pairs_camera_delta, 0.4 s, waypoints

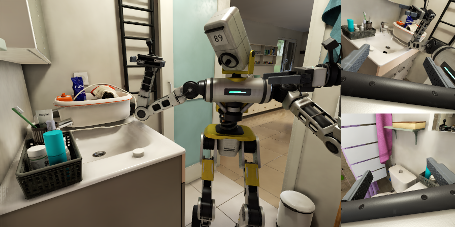R -97 -209 688, -3 32 -95, -99 -16 -2, 110. L 312 -111 535, -93 -1 38, 36 -29 88, 110. Camera 297, -2 -97 -25

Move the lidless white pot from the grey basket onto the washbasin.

R: position x=-9 y=+12 z=-10 rotation rx=+2.4 ry=+1.6 rz=-0.3 grip=-15
